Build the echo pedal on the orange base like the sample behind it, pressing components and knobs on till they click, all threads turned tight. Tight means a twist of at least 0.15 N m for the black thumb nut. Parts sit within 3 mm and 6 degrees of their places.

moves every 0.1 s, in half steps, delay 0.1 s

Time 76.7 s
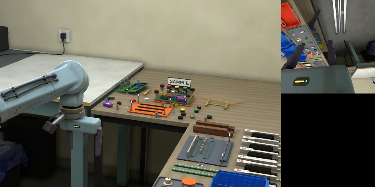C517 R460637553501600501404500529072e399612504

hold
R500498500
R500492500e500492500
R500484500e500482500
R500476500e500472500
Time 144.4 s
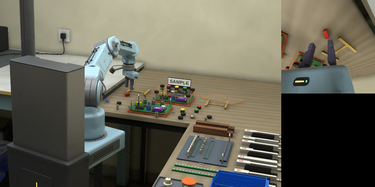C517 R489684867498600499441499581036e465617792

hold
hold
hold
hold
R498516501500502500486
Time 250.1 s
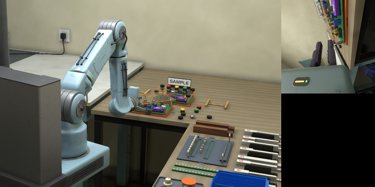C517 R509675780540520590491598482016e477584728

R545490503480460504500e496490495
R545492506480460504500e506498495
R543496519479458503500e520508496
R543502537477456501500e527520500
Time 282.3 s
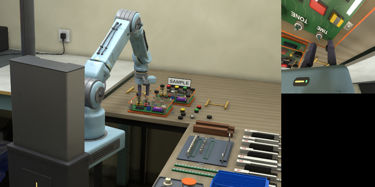C517 R508683828500600501410501456032e490579767

R483502520
R498504504
hold
hold
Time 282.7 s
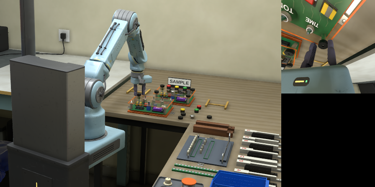C517 R504683831500600501411501455032e488580769

hold
hold
R500500500500502500468
hold
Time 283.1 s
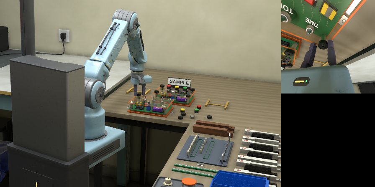C517 R503683831500600501410500456032e488580769

R500500500500500500500
hold
hold
hold
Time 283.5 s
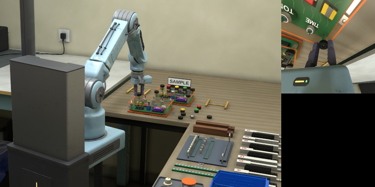C517 R504683831500600501410501456023e488580769

R498500501500522500500
R498500507500564500500
R499500511500594500500
R502500511500604500500
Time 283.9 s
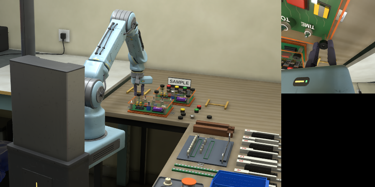C517 R503683832500600501401500486023e486580770

R504500510500604500500
R506500510500602500500
R508500509500602500500
R509500508500604500500e460514518
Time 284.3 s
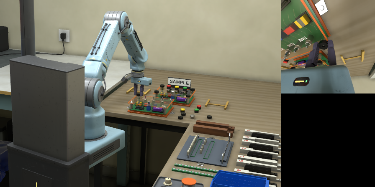C517 R503683834500600501420500560023e478582774

R511500506500604500500
R511500504500602500500
R513498502502600499500
R513498499502602499500
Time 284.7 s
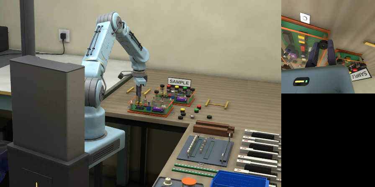C517 R505683835500600501485499599023e470585778

R511498498500580500500
R506498498500538500500
hold
hold
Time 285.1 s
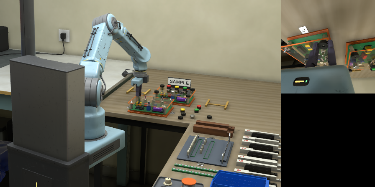C517 R506683835500600501531499595023e466587780

R505498496500544500500
R507498496500588500500
R508498493500604500500
R506498492500598500500
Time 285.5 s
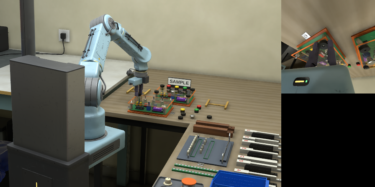C517 R507683835500600501568500574023e463589781

R503498495500558500500
R500498497500520500500
hold
hold
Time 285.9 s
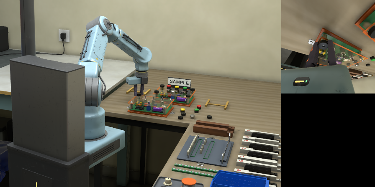C517 R508684834500600501589500545023e459592783

R500498494500542500500
R501498492500586500500
R499498490500602500500
R498498491500596500500
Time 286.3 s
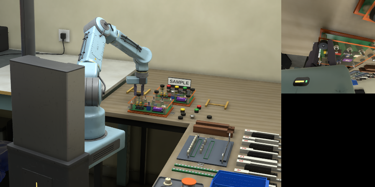C517 R508684833500600501600500506023e456593784

R498498494500564500500
hold
hold
hold
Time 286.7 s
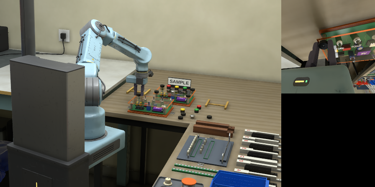C517 R508684832500600501595500470023e452597785

R497498500500502500510
R497498500500502500508
hold
hold
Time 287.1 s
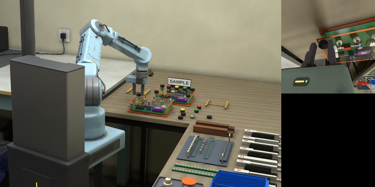C517 R509683832500600501595500469031e451596785

R497502500
R502502499
R504488499
R504464499
R516454488500482500500
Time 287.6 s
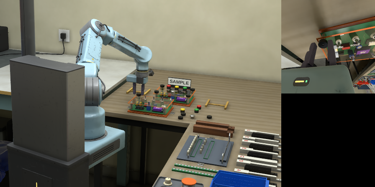C517 R509681832500600501595500469031e452596785

R542464472500450500500
R567484458500424500500
R576502453500412500500
R580510452497406500500
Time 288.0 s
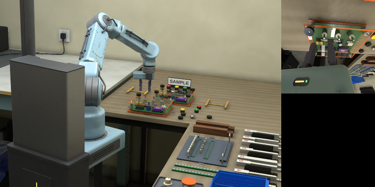C517 R519675825500600501600500510031e460588781

R581510450497404500500
R578510453500406500500
R579510450500406500500
R579512450500406500500
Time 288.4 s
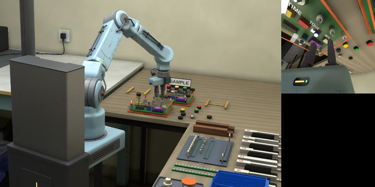C517 R537678814500600501569499573031e479583774

R580512452500404500500
R578514453500406500500
R575516456500410500500
R559526464500430500500
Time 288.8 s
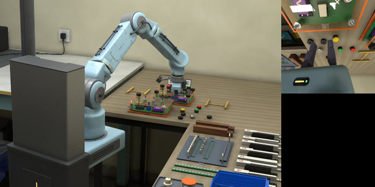C517 R554680803500600501505499600031e498582765

R533540480499462498500
R509536495499486498500
R500516500
R500504497500500500500
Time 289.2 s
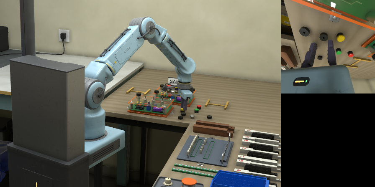C517 R561687800501600500479500598031e507586762

hold
hold
hold
R500514503500498500500
R500530503
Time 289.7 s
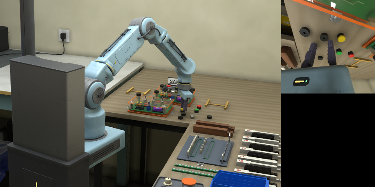C517 R561687799501600501479500598031e508586762

R500536503
R500532500
R500520497
R500510497
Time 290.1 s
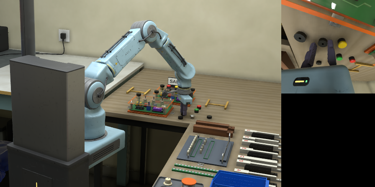C517 R561694800501600500478500597031e509590763

hold
hold
hold
R502500499500500500468
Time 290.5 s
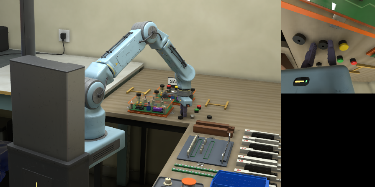C517 R561695799500600501478500598031e510591764

hold
R500500500
hold
hold
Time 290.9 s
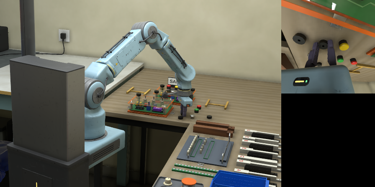C517 R561695799500600501478500598024e510591763

hold
R499496498500498500500
R496474498500490500500
R490454495500476500500
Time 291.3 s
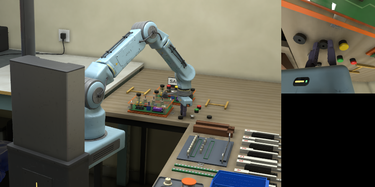C517 R561695799500600500476500597023e510591763

R478454490500444500500
R466470485500416500500
R460478484500404500500e495458467
R459478483498404501500
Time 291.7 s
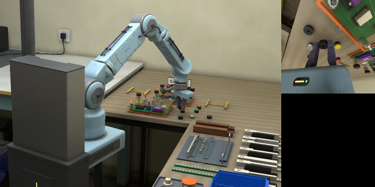C517 R555686797501600501434500575023e508582758

R459476483498402501500
R462478483500404500500
R460478484500402500500
R460478484500402500500
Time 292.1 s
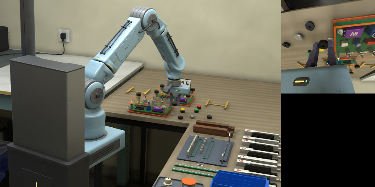C517 R546681793501600501401501511023e508573750

R462476483501402502500
R463480482498408501500
R471498488500430500500
R481514493500456500500
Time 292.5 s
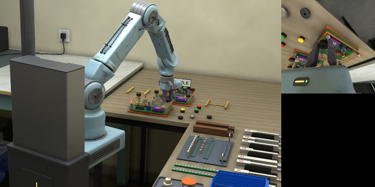C517 R538677790501600500417501444023e508567741

R492514497500480500500
hold
hold
hold
hold
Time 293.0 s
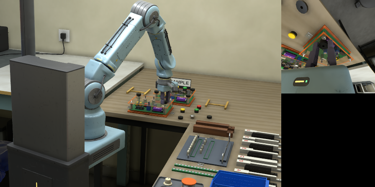C517 R536679789501600501426501433023e509567741

R502504499
R502508499
R500510500
R500510500500498500500
R500508500
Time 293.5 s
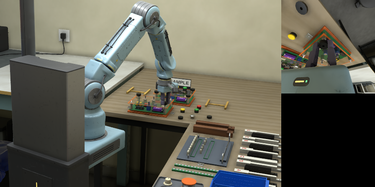C517 R536680789501600501426501433023e509568741

R500504500
R500502500
hold
hold
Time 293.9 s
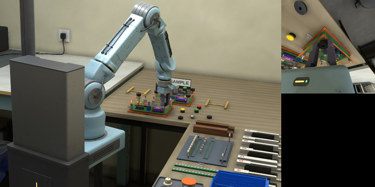C517 R536682789501600501426501432023e510569742

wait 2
R498504501500508500500
R500506503500522500500
R498506504500550500500
R498504507500578500500
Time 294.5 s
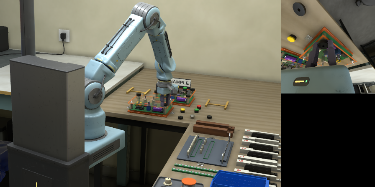C517 R536683789501600501421501438023e510569743

R499502508500592500500
R499502508500588500500
R502502506500556500500
hold
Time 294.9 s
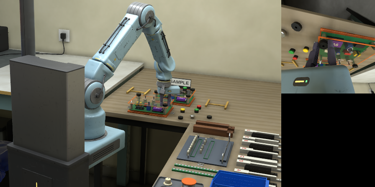C517 R536683791500600501400500496023e504569748

hold
hold
hold
R503502500500500500510
R503502500500500500508
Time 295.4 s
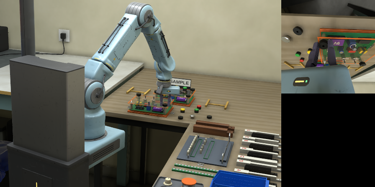C517 R536683791500600501400500505023e503569749

hold
R503502500
R508502509
R517500522
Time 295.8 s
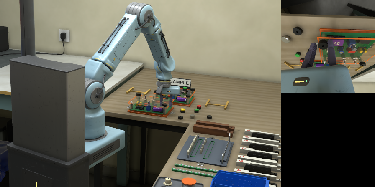C517 R535683791500600500400500505031e504569749

R528500526502502499500
R546498516
R549498489
R533500468499498498500
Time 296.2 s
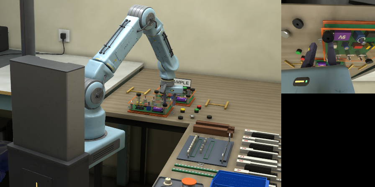C517 R541683796500600501400500506031e506572750

R510500457
R491500453
R475498468
R460500487
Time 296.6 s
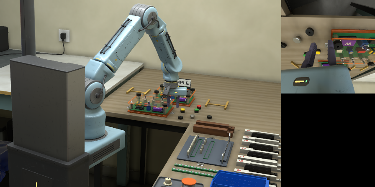C517 R543683787501600501400501506031e508570746

R461500510
R470500529
R485500547
R509500556
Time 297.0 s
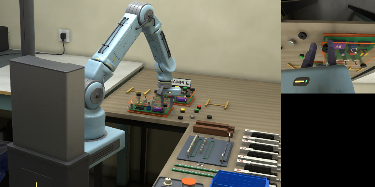C517 R536683789500600500400500506031e504568747

R530500535
R544500514
R546500489
R533500468
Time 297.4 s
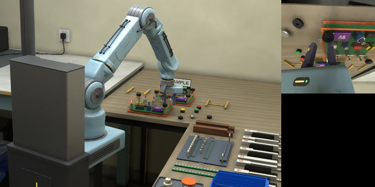C517 R541683796500600501400500506031e505572751

R513500457
R492500451
R475498468
R460500487
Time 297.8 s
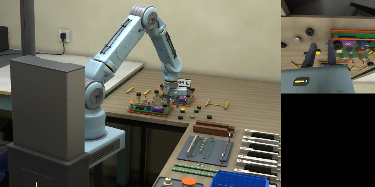C517 R543683787501600501400501506031e508570746

R460500508
R470500529
R487500546
R510500555
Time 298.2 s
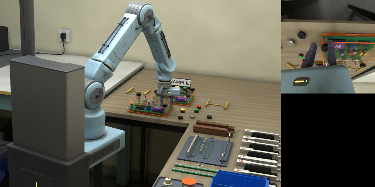C517 R535683789501600500400501506031e504568747

R527500535
R546500516
R549500489
R536498469
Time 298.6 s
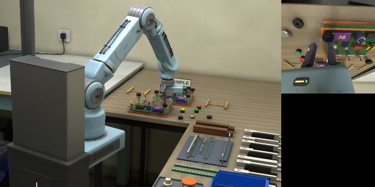C517 R541683796500600501400500506031e506572751

R513500457
R491500453
R474500467
R460500484
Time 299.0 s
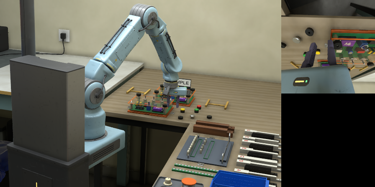C517 R543683787501600501400501506031e508571746

R458500507
R470500529
R482500537
R497502527
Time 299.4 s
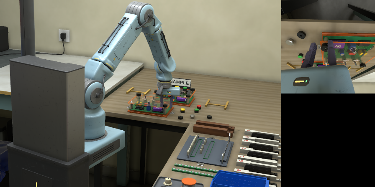C517 R535683789501600500400501506031e504568747

hold
hold
hold
R500500500500500500468
hold
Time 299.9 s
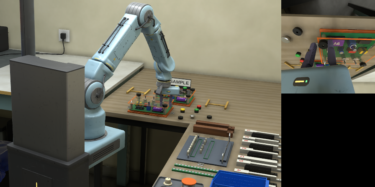C517 R535683791501600501400501506031e503569749

hold
hold
hold
hold
hold
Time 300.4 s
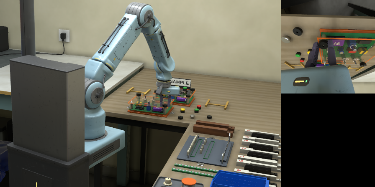C517 R535683791501600501400501506024e503569749

hold
R500500500500508500500
R501500504500544500500
R504500507500582500500
